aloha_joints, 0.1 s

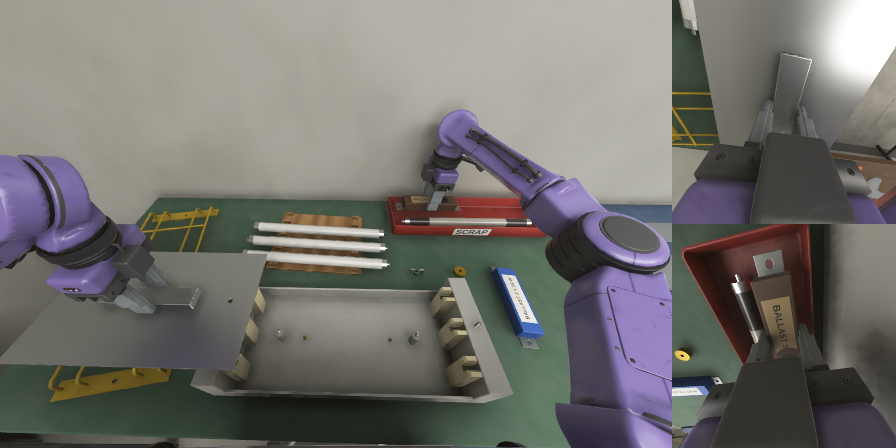R joints 100 32 84 54 -44 -117 -28, 649 -278 55, 0 0 -100, 100 -2 0, 40. L joints 136 88 78 136 -6 -145 19, 311 307 138, 0 0 -100, -100 2 0, 31. Torso joints 626. Base. Head 0 46. Camera 132 0 489, 70 0 -72, 0 -100 0
[2.373, 1.532, 1.353, 2.366, -0.099, -2.535, 0.337, 0.34, 1.751, 0.557, 1.472, 0.937, -0.759, -2.039, -0.487, 0.42, 0.626, 0.000, 0.000, 0.000, -0.001, 0.799]

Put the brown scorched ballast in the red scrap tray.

[2.375, 1.533, 1.355, 2.366, -0.092, -2.540, 0.342, 0.00, 1.693, 0.565, 1.494, 0.949, -0.832, -1.979, -0.515, 0.31, 0.626, 0.000, 0.000, 0.000, -0.003, 0.800]
